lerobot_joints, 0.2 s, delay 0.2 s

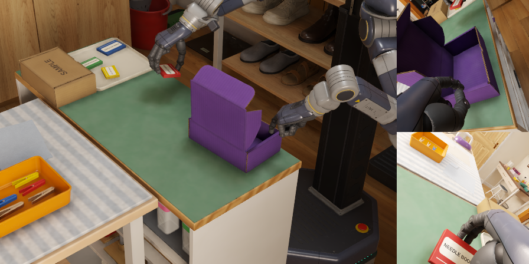R joints 45 58 -65 114 26 -95 51, 524 -192 946, 16 0 -99, 97 -17 16, 50, tips 15 11 124, 24 76 125, 7 76 125, -10 43 56, -22 42 51. L joints 63 58 -50 98 83 -102 -39, 443 278 939, -2 3 -100, -47 88 3, 0, tips 33 -78 94, 29 -110 121, 5 -41 63, -10 -38 59, -22 -37 55. Torso joints 508. Base. Camera 1424 1235 1954, -47 -65 -59, -82 57 1
{"right_j1.pos": 45.1, "right_j2.pos": 58.4, "right_j3.pos": -65.1, "right_j4.pos": 113.5, "right_j5.pos": 26.1, "right_j6.pos": -95.0, "right_j7.pos": 51.0, "right_grip.pos": 52, "right_thumb_x.pos": 15.0, "right_thumb_y.pos": 11.2, "right_thumb_z.pos": 124.3, "right_index_x.pos": 23.5, "right_index_y.pos": 76.1, "right_index_z.pos": 125.1, "right_middle_x.pos": 6.6, "right_middle_y.pos": 76.0, "right_middle_z.pos": 125.4, "right_ring_x.pos": -9.9, "right_ring_y.pos": 43.2, "right_ring_z.pos": 55.9, "right_little_x.pos": -21.8, "right_little_y.pos": 41.7, "right_little_z.pos": 51.1, "left_j1.pos": 62.9, "left_j2.pos": 58.2, "left_j3.pos": -50.2, "left_j4.pos": 97.5, "left_j5.pos": 82.6, "left_j6.pos": -102.2, "left_j7.pos": -39.4, "left_grip.pos": 0, "left_thumb_x.pos": 32.9, "left_thumb_y.pos": -77.7, "left_thumb_z.pos": 94.5, "left_index_x.pos": 28.8, "left_index_y.pos": -109.7, "left_index_z.pos": 121.0, "left_middle_x.pos": 5.3, "left_middle_y.pos": -40.5, "left_middle_z.pos": 63.5, "left_ring_x.pos": -9.8, "left_ring_y.pos": -37.7, "left_ring_z.pos": 58.8, "left_little_x.pos": -21.9, "left_little_y.pos": -37.5, "left_little_z.pos": 54.9, "t1.pos": 508.3, "forward.pos": 0.0, "left.pos": 0.0, "turn_left.pos": 0.0}

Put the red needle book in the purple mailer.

{"right_j1.pos": 38.2, "right_j2.pos": 59.2, "right_j3.pos": -67.9, "right_j4.pos": 114.6, "right_j5.pos": 28.0, "right_j6.pos": -89.0, "right_j7.pos": 47.1, "right_grip.pos": 37, "right_thumb_x.pos": 15.7, "right_thumb_y.pos": 23.3, "right_thumb_z.pos": 123.3, "right_index_x.pos": 22.8, "right_index_y.pos": 69.6, "right_index_z.pos": 124.2, "right_middle_x.pos": 6.3, "right_middle_y.pos": 69.6, "right_middle_z.pos": 124.1, "right_ring_x.pos": -10.1, "right_ring_y.pos": 43.4, "right_ring_z.pos": 55.7, "right_little_x.pos": -21.2, "right_little_y.pos": 40.8, "right_little_z.pos": 51.6, "left_j1.pos": 62.9, "left_j2.pos": 58.2, "left_j3.pos": -50.2, "left_j4.pos": 97.5, "left_j5.pos": 82.6, "left_j6.pos": -102.2, "left_j7.pos": -39.4, "left_grip.pos": 0, "left_thumb_x.pos": 32.8, "left_thumb_y.pos": -77.7, "left_thumb_z.pos": 94.5, "left_index_x.pos": 28.9, "left_index_y.pos": -109.4, "left_index_z.pos": 121.4, "left_middle_x.pos": 5.3, "left_middle_y.pos": -40.5, "left_middle_z.pos": 63.4, "left_ring_x.pos": -9.9, "left_ring_y.pos": -38.0, "left_ring_z.pos": 59.1, "left_little_x.pos": -21.8, "left_little_y.pos": -37.5, "left_little_z.pos": 55.0, "t1.pos": 507.7, "forward.pos": -0.1, "left.pos": 0.1, "turn_left.pos": 0.0}
